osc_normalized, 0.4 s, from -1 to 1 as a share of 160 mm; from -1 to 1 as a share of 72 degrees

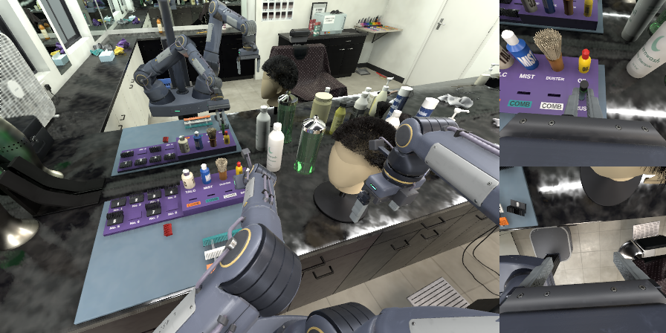R 261 -420 243, 0 0 -100, 0 -100 0, 110. L 592 -172 104, 71 1 -71, 1 -100 -1, 13. Base. Camera 52 -27 682, 71 -21 -67, -29 -96 0

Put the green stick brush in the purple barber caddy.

[0.000, 0.000, 0.000, 0.000, 0.000, 0.000, -1.00, 0.005, -0.004, -0.015, -0.006, 0.003, 0.000, 0.83, 0.000, 0.000, 0.000]
